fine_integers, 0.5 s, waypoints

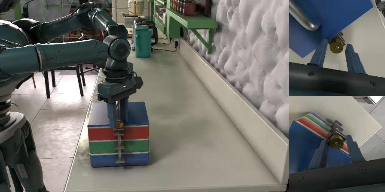R 538 -271 166, 1 0 -100, -49 -87 0, 37. L 496 -62 167, 0 0 -100, -78 63 0, 37. Base. Camera 706 -1072 534, -11 93 -34, 99 12 0
53814,-27076,16565,30384,-7873,100,3720,49628,-6250,16656,-13532,28346,-26,3729,0,0,0

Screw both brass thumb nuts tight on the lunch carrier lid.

53813,-27066,16525,31053,4829,107,143,49627,-6276,16624,-23639,20665,-30,152,-7,14,2
